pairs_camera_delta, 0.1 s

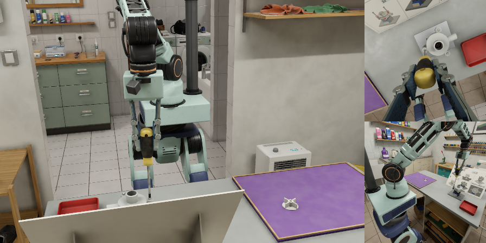R -92 52 936, 1 94 34, -100 4 -6, 30. Base. Camera 636, -2 -94 -34

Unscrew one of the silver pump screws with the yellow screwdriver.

position x=+0 y=+2 z=+1 rotation rx=-0.4 ry=-25.2 rz=-9.7 grip=-30 | base forward=+0 left=+0 turn_left=+0.0
